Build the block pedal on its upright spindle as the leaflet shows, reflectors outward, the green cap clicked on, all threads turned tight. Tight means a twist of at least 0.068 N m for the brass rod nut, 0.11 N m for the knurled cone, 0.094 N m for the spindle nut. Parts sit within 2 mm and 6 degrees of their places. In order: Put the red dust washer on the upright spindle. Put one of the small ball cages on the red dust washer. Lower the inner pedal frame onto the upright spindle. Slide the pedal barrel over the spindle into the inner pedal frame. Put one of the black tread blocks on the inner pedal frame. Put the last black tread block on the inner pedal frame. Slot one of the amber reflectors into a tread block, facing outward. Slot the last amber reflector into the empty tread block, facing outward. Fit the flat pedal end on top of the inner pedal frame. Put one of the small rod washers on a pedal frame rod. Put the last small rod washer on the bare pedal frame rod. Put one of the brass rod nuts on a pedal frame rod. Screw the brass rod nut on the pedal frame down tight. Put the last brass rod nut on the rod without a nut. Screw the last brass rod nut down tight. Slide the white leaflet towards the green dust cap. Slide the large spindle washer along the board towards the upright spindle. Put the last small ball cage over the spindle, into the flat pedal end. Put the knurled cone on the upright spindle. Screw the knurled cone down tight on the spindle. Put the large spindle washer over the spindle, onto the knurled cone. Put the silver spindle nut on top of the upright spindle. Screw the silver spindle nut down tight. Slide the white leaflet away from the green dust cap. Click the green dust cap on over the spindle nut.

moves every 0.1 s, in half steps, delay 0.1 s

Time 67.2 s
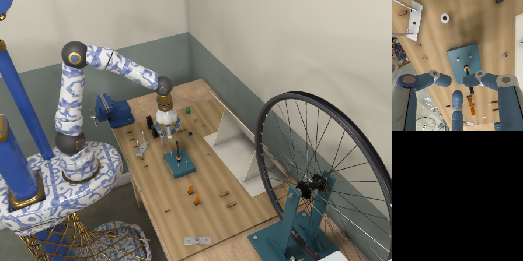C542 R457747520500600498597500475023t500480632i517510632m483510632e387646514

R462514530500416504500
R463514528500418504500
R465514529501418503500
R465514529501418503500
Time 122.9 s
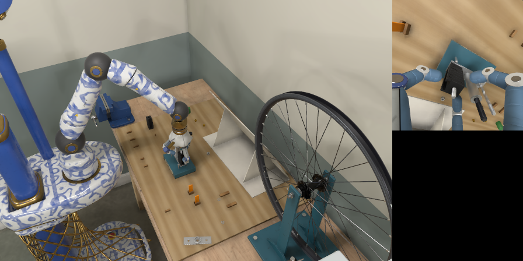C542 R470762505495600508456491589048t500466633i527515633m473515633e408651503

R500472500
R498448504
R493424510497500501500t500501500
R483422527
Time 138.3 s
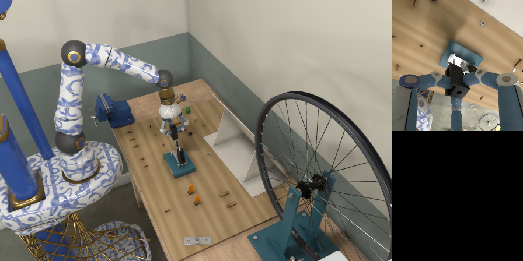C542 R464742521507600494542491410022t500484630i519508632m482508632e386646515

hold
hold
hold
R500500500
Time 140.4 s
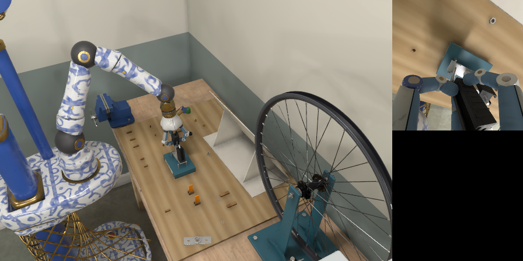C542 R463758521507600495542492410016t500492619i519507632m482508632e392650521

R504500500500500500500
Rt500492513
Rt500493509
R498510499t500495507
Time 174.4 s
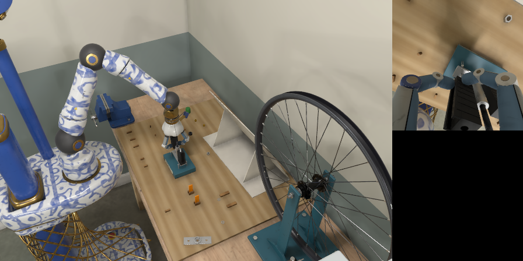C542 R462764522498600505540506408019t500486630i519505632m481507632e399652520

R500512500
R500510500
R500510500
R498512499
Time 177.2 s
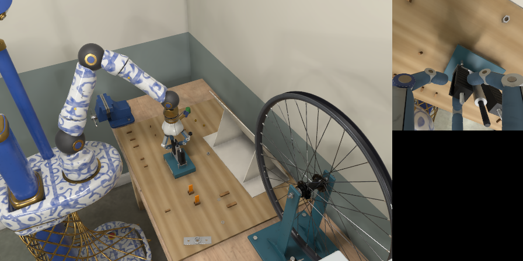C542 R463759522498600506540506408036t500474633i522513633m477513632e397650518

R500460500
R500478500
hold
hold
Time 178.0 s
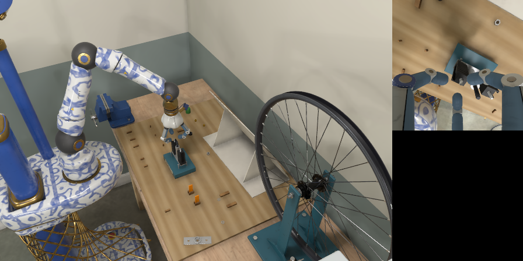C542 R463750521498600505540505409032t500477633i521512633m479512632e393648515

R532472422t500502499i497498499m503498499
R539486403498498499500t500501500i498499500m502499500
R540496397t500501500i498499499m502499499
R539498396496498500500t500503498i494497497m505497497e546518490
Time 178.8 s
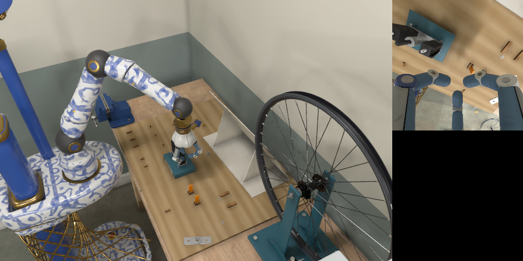C542 R478746483499600503543503410023t500479631i516509631m484509631e407652508

R523570442496498498500
R510584472496498498500
R502580492
R499562502497500496500
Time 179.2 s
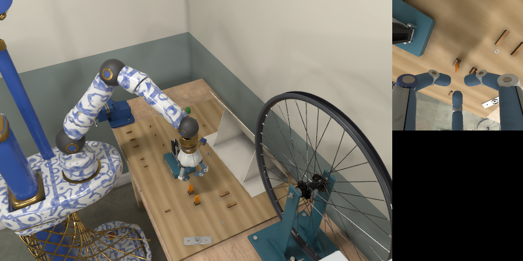C542 R482763472499600501544501410026t500479633i518510633m482510632e420661505

R499542502
R500520500
hold
hold
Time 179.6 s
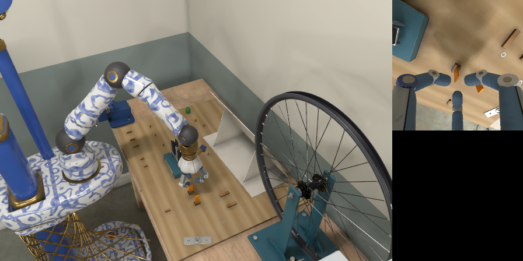C542 R482768472500600500544500410026t500479633i518510633m482510632e422662506

R499500502
hold
hold
R495514497500498500500
R491530495500496500500
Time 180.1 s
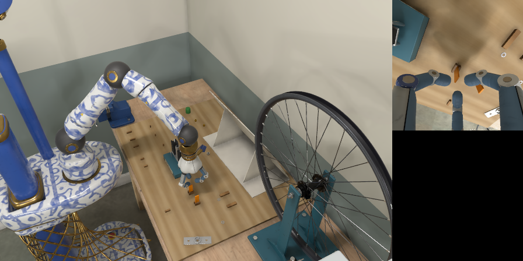C542 R482769473500600500544500410026t500479633i518510633m482510632e422662506

R493536496
R496530498
R500516500500500500500
hold
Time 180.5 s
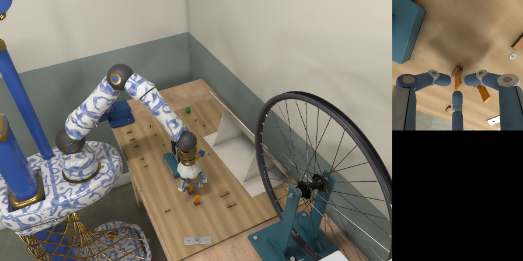C542 R481775472500600500545500411026t500479633i518510633m482510632e424665505

hold
hold
Rt500506500i496498500m504498500
hold
Ri495498500m504498500
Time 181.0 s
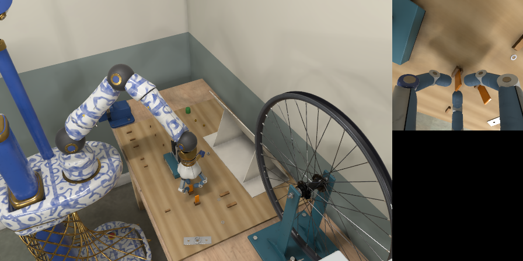C542 R481775472500600500545500411022t500482633i517509633m483509632e424665505

Rt500504500i495498500m504498500
Rt500504500i496498500m504498500
Rt500504500i496497500m504498500
Rt500505500i496497500m504498500
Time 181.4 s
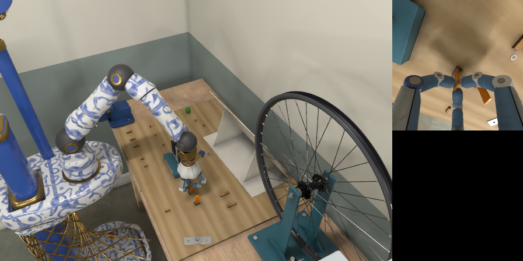C542 R481775472500600500545500411011t500487633i512507633m488507632e424665505

Rt500505500i496497500m504498500
Rt500501499i499499499m501499499
Rt500502497i496497496m503497497
Rm503497496
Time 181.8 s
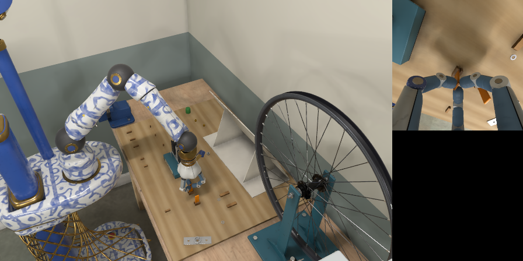C542 R481775472500600500545500411007t500489633i510506633m490506633e424665505

Ri497498497m502498498
hold
Rm500498500
hold
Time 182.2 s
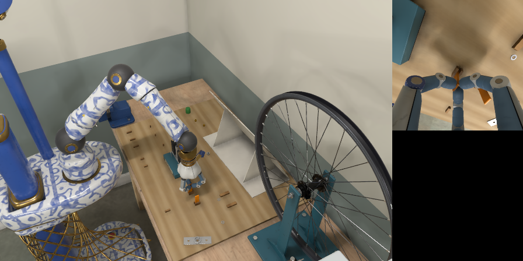C542 R481775472500600500545500411006t500489632i510506632m491506631e424665505

hold
R500478500
R500452500
R500424500
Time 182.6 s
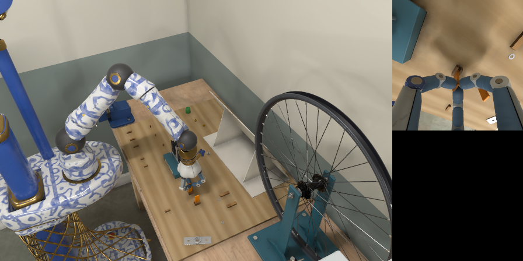C542 R481773472500600500545500411006t500489632i509506632m491506632e424664505

R500404500
R498392504i497496498m501498499e457466505
R496392512t500503498i497496497m502498498
R485410542
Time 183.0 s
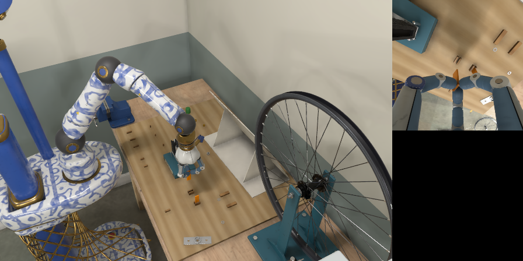C542 R481752473501600500545500411006t500489632i509506632m491506632e415657505

R473432569
R462456591
R459474600m501498499
R460482603
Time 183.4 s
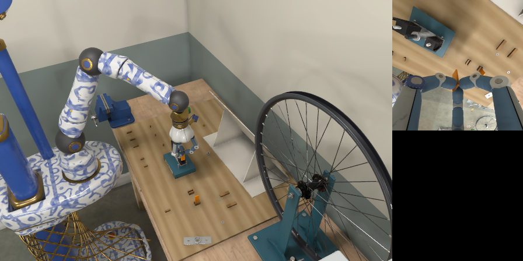C542 R475739487501600499545499411005t500489632i509506632m491506631e402650508

R459482605501502503500
R457482604
R459484600
R465498588i497496497
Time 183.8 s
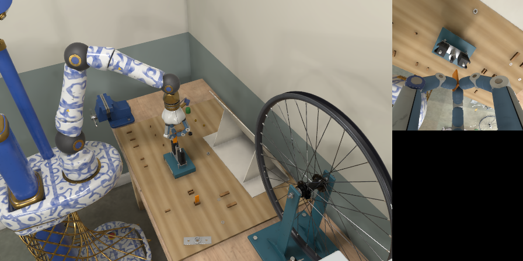C542 R465735512500600499544499410005t500489632i509506632m491506631e388645509

R472514571
R483528541t500502499i498497498m499499500
R492530516
R499520502
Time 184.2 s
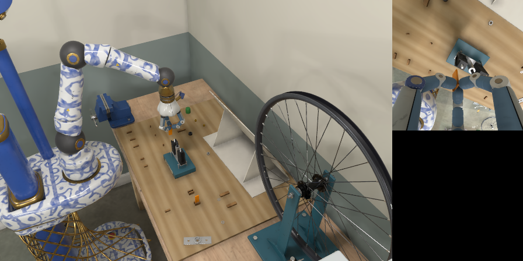C542 R461739522500600499544500410006t500489632i509506632m491506631e387644511

hold
R501500498501500498500
R500500500
hold
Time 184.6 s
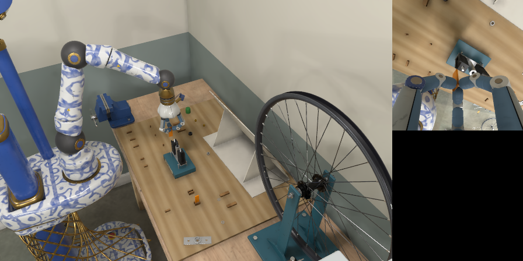C542 R461741522500600500544500410006t500489632i509506632m490506632e387645512

hold
R502502501
R504506500499500497500
R506510501497502496500
R506510501497502496500
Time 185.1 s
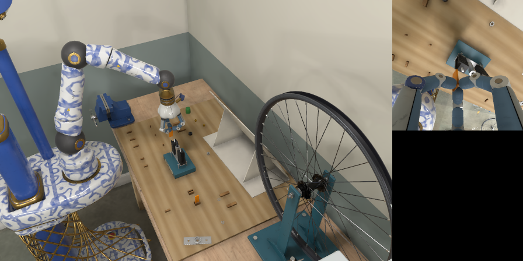C542 R461742522501600500544499410006t500489632i509506632m490506632e387645512

R506510501498500495500
R505510503
R505508503499500497500
R504508502499502497500
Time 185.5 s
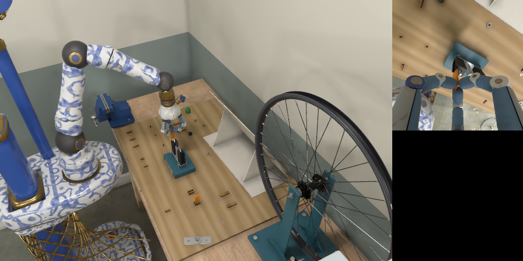C542 R462744522504600498544497410006t500489632i509506632m490506632e388645513

R502506501
R501504498
R500506500
R500506500
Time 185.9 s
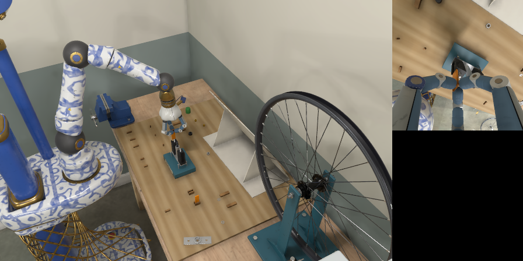C542 R463745523505600498543496410006t500489632i509506632m490506632e388646514

R498504499
R498504499
R500504500
R502506501
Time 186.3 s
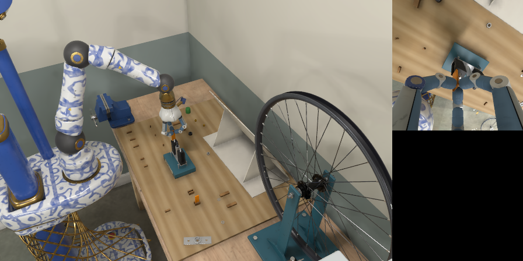C542 R463747523505600498543496410006t500489632i509506632m490506632e388646515

R500506500
R498508499
R500510500
R500512500
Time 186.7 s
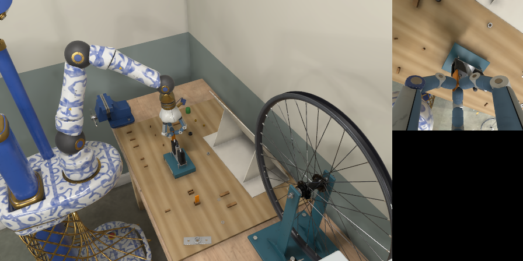C542 R463748523505600498543496410006t500489632i509506632m490506632e389646515

R498512499
R499510497
R499510497
R500512500
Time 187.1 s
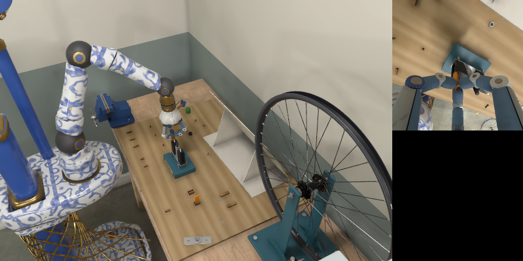C542 R463750522505600498543496410006t500489632i509506632m490506632e390647516

R499512502
R498512499
hold
hold
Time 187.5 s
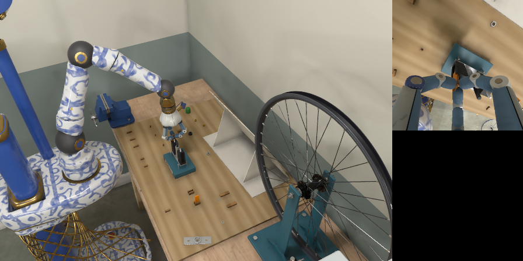C542 R463753522505600498543496410006t500489632i509506632m490506632e391647517

R500500500
hold
Rm500498500
Rt500501499i499499499m500499500
Rt500499500i501500500m500501500
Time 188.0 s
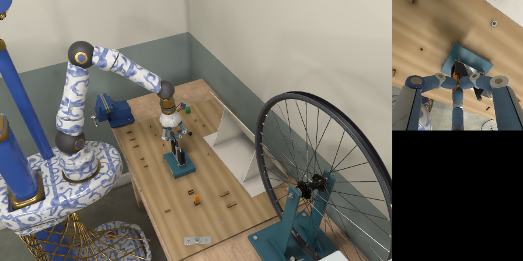C542 R462753522505600498543496410006t500489632i509506632m490506632e391648517

Rt500499500i501501500m499501500
Rt500498500i502501500m498501500
Rt500498500i502501500m497501500
Rt500496500i504502500m496502500
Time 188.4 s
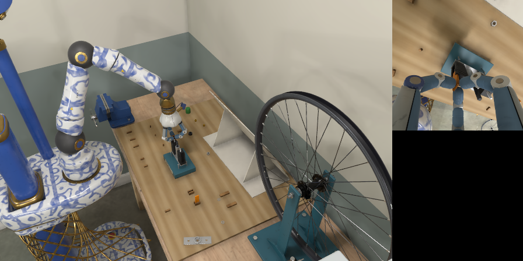C542 R462753522505600498543496410009t500487632i511507632m489507632e391648517

Rt500492500i507504500m493504500
Rm494503501
hold
hold
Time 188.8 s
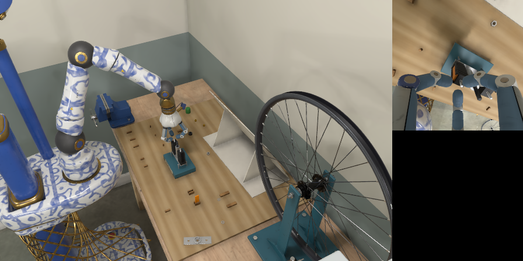C542 R462753522505600498543496410024t500480632i517510632m483510632e391648517

hold
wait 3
R501484498
R502464496
R511458474
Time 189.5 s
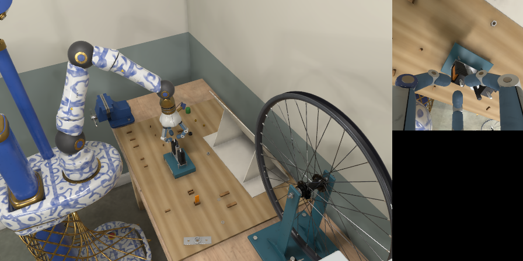C542 R463751522505600498543496410026t500479632i518511632m482510633e389647515

R524464441501500503500
R537484413e529508493
R542502402501500503500
R543512401
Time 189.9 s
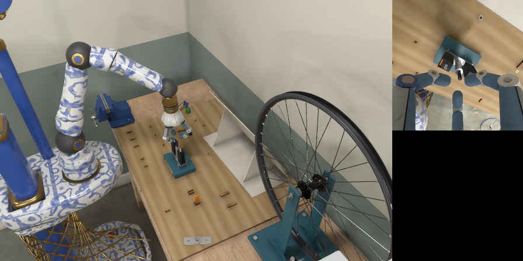C542 R467745511504600499543497410026t500479632i518511632m482510633e392647513

R542516398499500502500
R540516397499500502500
R542516398
R542516398500502500500
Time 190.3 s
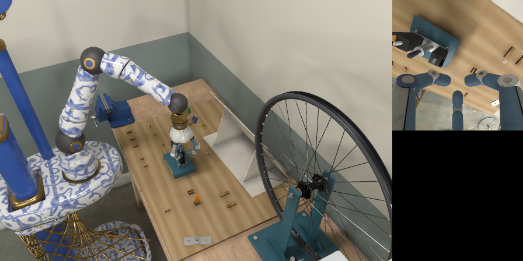C542 R477749487502600499543498410026t500479632i518511632m482510633e407653509

R542516398
R539524403500500500500
R538536409500500500500
R529552432
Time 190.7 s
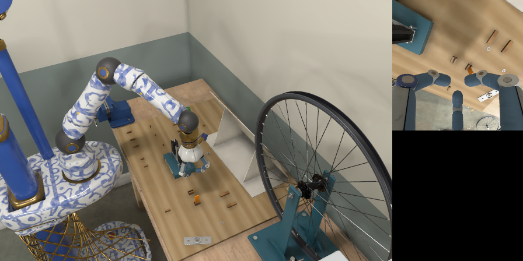C542 R485752469501600500543499410026t500479632i518511632m482510633e418658503

R516566461500500500500
R505562487500500500500
R501548498
R499526502
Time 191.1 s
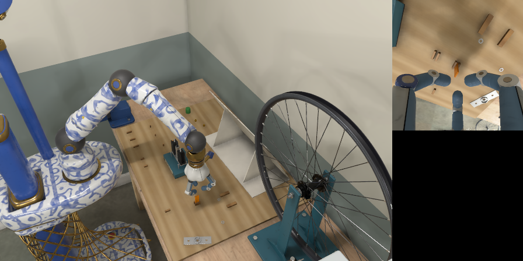C542 R489765459500600500543500410026t500479632i518511632m482510633e428666498

hold
R500500500
R500500500
hold
R496510500500498500500
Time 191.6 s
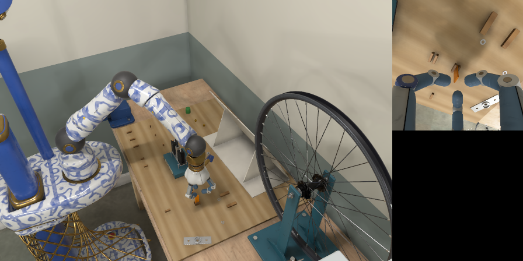C542 R489768459500600500543500410026t500479632i518511632m482510633e429668498

R492526498499494502500
R493534496499492502500
R496532498
R498520499
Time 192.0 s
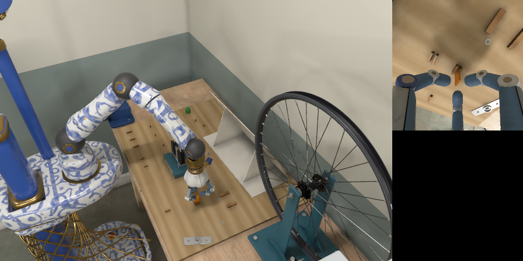C542 R488773459499600500546500411026t500479632i518511632m482510633e430669497

hold
hold
Rt500502500i499499500m501499500
Rt500506500i496497500m504498500
hold
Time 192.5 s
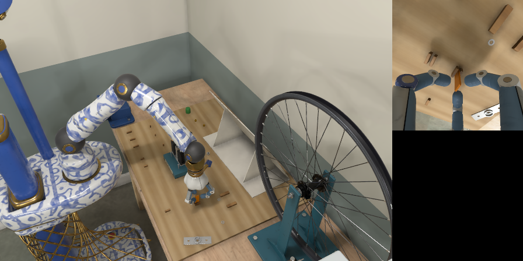C542 R488775459499600500546500411025t500480632i518510632m482510633e431670497

Ri496498500m504498500
Rt500504500i496498500m504497500
Ri496498500m504497500
Rt500504500i496498500m504497500
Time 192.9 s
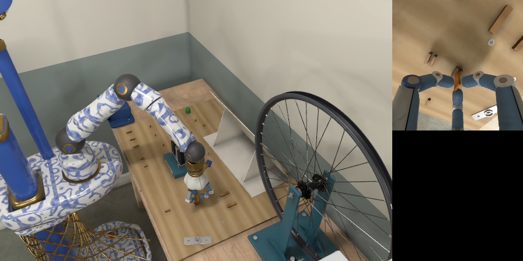C542 R488775459500600500546500411015t500485633i513508632m487508633e431670497

Rt500504500i496498500m505498500
Rt500504500i496497500m505498500
Rt500500499i499499499m501499499
Rt500502497i496497496m503497496
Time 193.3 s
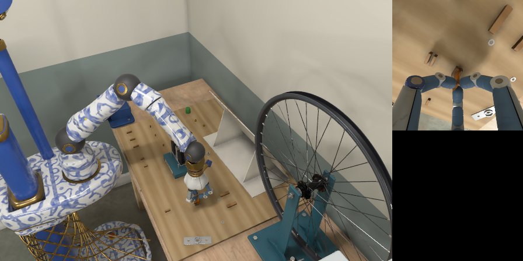C542 R488775459500600500546500411006t500489633i510506633m492506634e431670497

hold
Rt500504498i496497497
Rt500503499i497498498m501498499
hold
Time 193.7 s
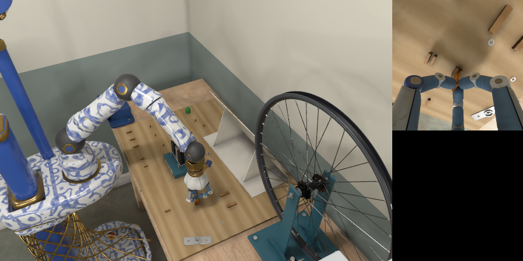C542 R488775459500600500546500411005t500489632i509506632m493505631e431670497

Rm500497500
hold
hold
R500486500500498500500
R499466502500492500500
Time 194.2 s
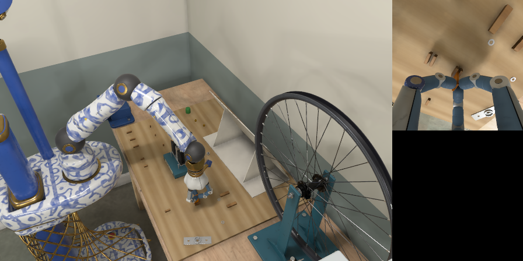C542 R488775459500600500546500411005t500489632i509506632m492506632e431670497

R496454507500468500500e480476503
R495452513500440500500e473472499
R492458523502424501500t500503498i498497498m501497499
R489462530502420501500t500504498i497496498
